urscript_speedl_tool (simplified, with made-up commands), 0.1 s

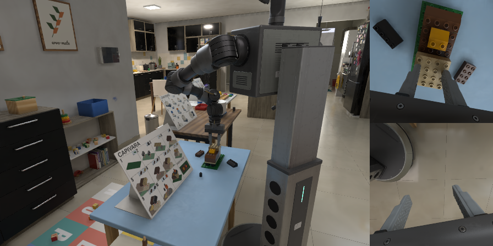R 651 478 1339, 0 100 0, 22 0 98, 74. L 164 510 1195, 0 100 0, -92 0 39, 38. Base. Camera 619, -1 30 95, 100 3 0

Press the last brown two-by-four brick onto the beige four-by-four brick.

right: speedl(in_tool([0.000, 0.000, 0.000, 0.00, 0.00, 0.00]), a=5)
right: rq_move(83)
left: speedl(in_tool([0.000, 0.000, 0.000, 0.00, 0.00, 0.00]), a=5)
left: rq_move(166)
set_base([0.000, 0.000, 0.00])
